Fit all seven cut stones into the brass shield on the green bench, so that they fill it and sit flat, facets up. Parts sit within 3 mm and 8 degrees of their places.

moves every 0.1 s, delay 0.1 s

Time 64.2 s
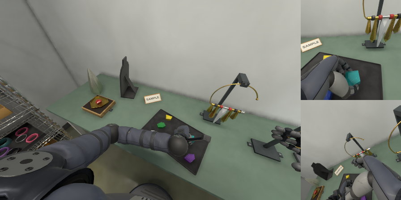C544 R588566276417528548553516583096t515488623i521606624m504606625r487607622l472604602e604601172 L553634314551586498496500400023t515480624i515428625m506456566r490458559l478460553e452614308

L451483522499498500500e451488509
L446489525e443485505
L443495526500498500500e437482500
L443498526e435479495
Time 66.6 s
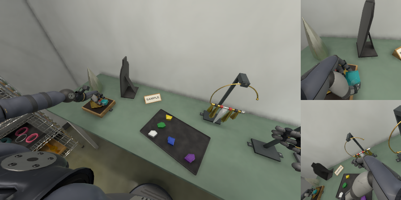C544 R588566276417528548553516583096t515488623i521606624m504606625r487607622l472604602e605601172 L412627377550586506513499401023t515480624i515428625m506456566r490458559l478460553e370553280

L448504524501499500500
L453507521501498500500
L464508516
L476507511
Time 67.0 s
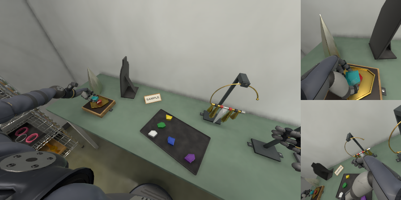C544 R588566276417528548553516583096t515488623i521606624m504606625r487607622l472604602e605601171 L391630386550586507515500401023t515480624i515428625m506456566r490458559l478460553e372560284

L488504506
hold
hold
hold
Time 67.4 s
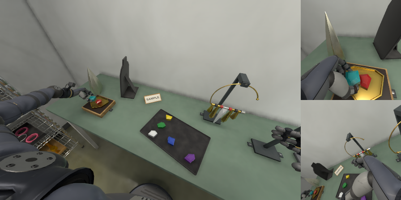C544 R588566276417528548553516583096t515488623i521606624m504606625r487607622l472604602e605601171 L386631389550586508515500401023t515480624i515428625m506456566r490458559l478460553e374564287

L499501500
L499505500499499500500
L499509500
L499511500
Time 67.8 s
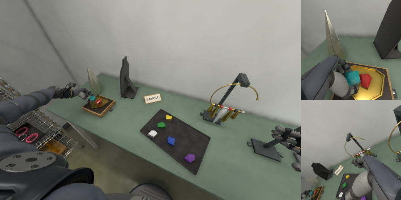C544 R588566276417528548553516583096t515488623i521606624m504606625r487607622l472604602e605601172 L386633389550586507516499401023t515480624i515428625m506456566r490458559l478460553e374565287

L500510500
L502507499
L502504499
L501504500t502493499i500506499
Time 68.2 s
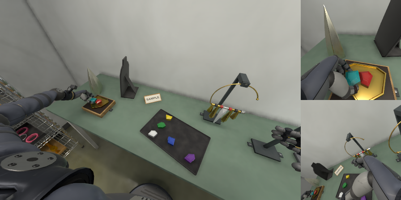C544 R588566276417528548553516583096t515488623i521606624m504606625r487607622l472604602e605601171 L386636388550586507516499401023t515480624i515428625m506456566r490458559l478460553e375567288

L500505500
L499505500
L499504500
hold
